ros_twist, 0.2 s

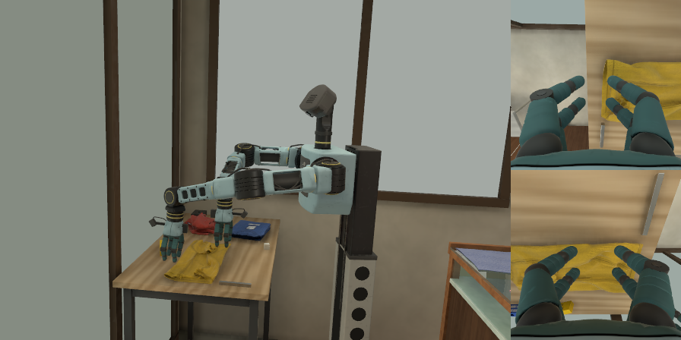R 422 13 924, 1 0 -100, 15 99 0, 50, tips 18 -33 131, 19 33 131, -19 33 131, -19 -33 131. L 603 136 908, 7 -1 -100, -15 -99 0, 30, tips 19 23 131, 19 -23 131, -19 -24 131, -19 23 131. Base. Camera 388 1498 1450, -5 -99 -16, -100 5 4

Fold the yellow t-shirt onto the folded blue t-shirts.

right_twist: {linear: {x: 0.002, y: -0.001, z: -0.001}, angular: {x: 0.00, y: 0.00, z: 0.00}}
right_gripper: {position: 0.049}
right_thumb: {thumb_x: 0.000, thumb_y: 0.000, thumb_z: 0.000}
right_index: {index_x: 0.000, index_y: 0.000, index_z: 0.000}
right_middle: {middle_x: 0.000, middle_y: 0.000, middle_z: 0.000}
right_ring: {ring_x: 0.000, ring_y: 0.000, ring_z: 0.000}
left_twist: {linear: {x: 0.001, y: 0.000, z: -0.001}, angular: {x: 0.00, y: 0.00, z: 0.00}}
left_gripper: {position: 0.030}
left_thumb: {thumb_x: 0.000, thumb_y: 0.000, thumb_z: 0.000}
left_index: {index_x: 0.000, index_y: 0.000, index_z: 0.000}
left_middle: {middle_x: 0.000, middle_y: 0.000, middle_z: 0.000}
left_ring: {ring_x: 0.000, ring_y: 0.000, ring_z: 0.000}
cmd_vel: {linear: {x: 0.095, y: -0.006}, angular: {z: 0.00}}
